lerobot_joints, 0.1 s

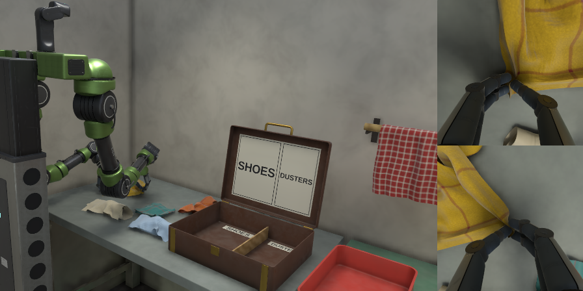R joints -21 15 93 39 -96 89, 546 24 833, 24 6 -97, 42 -91 5, 0, tips 0 -6 147, 12 6 148, -12 7 147. L joints 6 -6 113 39 -92 111, 445 192 798, 3 0 -100, 36 -93 1, 0, tips 0 9 147, 12 -7 147, -12 -8 147. Torso joints 592. Base. Camera -783 -1377 1532, 80 56 -23, 58 -81 5
{"right_j1.pos": -20.7, "right_j2.pos": 15.2, "right_j3.pos": 93.0, "right_j4.pos": 38.6, "right_j5.pos": -96.1, "right_j6.pos": 88.9, "right_grip.pos": 0, "right_thumb_x.pos": 0.0, "right_thumb_y.pos": -5.6, "right_thumb_z.pos": 146.6, "right_index_x.pos": 11.5, "right_index_y.pos": 5.9, "right_index_z.pos": 147.7, "right_middle_x.pos": -11.5, "right_middle_y.pos": 6.7, "right_middle_z.pos": 147.3, "left_j1.pos": 6.4, "left_j2.pos": -6.4, "left_j3.pos": 113.4, "left_j4.pos": 38.8, "left_j5.pos": -92.4, "left_j6.pos": 110.9, "left_grip.pos": 0, "left_thumb_x.pos": 0.0, "left_thumb_y.pos": 8.6, "left_thumb_z.pos": 146.5, "left_index_x.pos": 11.5, "left_index_y.pos": -6.5, "left_index_z.pos": 147.4, "left_middle_x.pos": -11.5, "left_middle_y.pos": -7.6, "left_middle_z.pos": 146.9, "t1.pos": 591.8, "forward.pos": 0.0, "left.pos": 0.0, "turn_left.pos": 0.0}

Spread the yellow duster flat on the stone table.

{"right_j1.pos": -20.7, "right_j2.pos": 15.3, "right_j3.pos": 93.1, "right_j4.pos": 38.6, "right_j5.pos": -96.2, "right_j6.pos": 89.0, "right_grip.pos": 0, "right_thumb_x.pos": 0.0, "right_thumb_y.pos": 11.5, "right_thumb_z.pos": 138.1, "right_index_x.pos": 11.5, "right_index_y.pos": -7.2, "right_index_z.pos": 141.8, "right_middle_x.pos": -11.5, "right_middle_y.pos": -5.4, "right_middle_z.pos": 141.8, "left_j1.pos": 6.4, "left_j2.pos": -6.6, "left_j3.pos": 113.2, "left_j4.pos": 38.9, "left_j5.pos": -92.2, "left_j6.pos": 110.7, "left_grip.pos": 0, "left_thumb_x.pos": 0.0, "left_thumb_y.pos": -8.5, "left_thumb_z.pos": 138.5, "left_index_x.pos": 11.5, "left_index_y.pos": 4.5, "left_index_z.pos": 141.3, "left_middle_x.pos": -11.5, "left_middle_y.pos": 4.5, "left_middle_z.pos": 141.8, "t1.pos": 591.5, "forward.pos": 0.0, "left.pos": 0.0, "turn_left.pos": 0.0}
